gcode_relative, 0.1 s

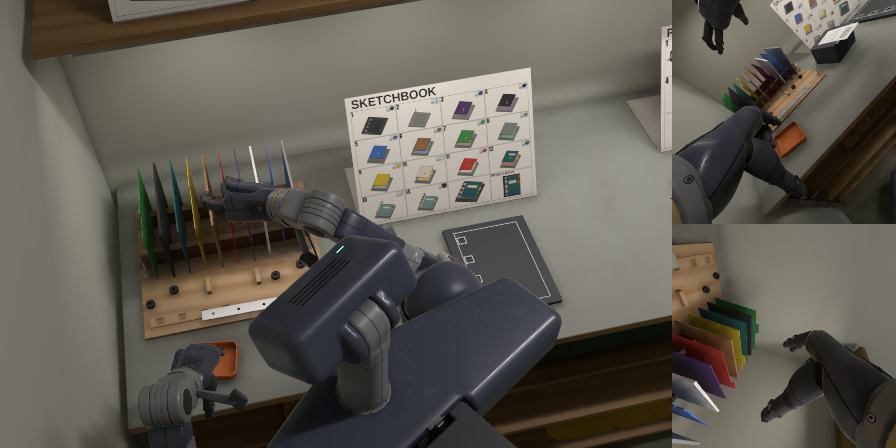R 588 -203 292, 83 -37 -42, 43 90 5, 96, tips 15 -12 123, 24 105 124, 6 106 125, -10 40 66, -21 39 60. L 381 42 139, 8 -11 -99, -65 75 -14, 72, tips 15 12 123, 15 -106 124, 6 -44 75, -10 -40 66, -22 -39 60. Base. Camera -309 316 1422, 48 -41 -77, -68 -73 -4

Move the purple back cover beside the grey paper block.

T1 G91 G1 X1.3 Y-0.9 Z-2.3
T1 M100 (thumb) 0.1 2.9 0.5
T1 M100 (index) 0.0 -5.0 0.5
T1 M100 (middle) 0.7 -3.5 0.0
T2 G91 G1 X0.0 Y0.0 Z0.0 A0.0 B0.0 C0.0 S70.4
T2 M100 (thumb) 0.0 -2.9 1.0
T2 M100 (index) 0.0 3.0 0.9
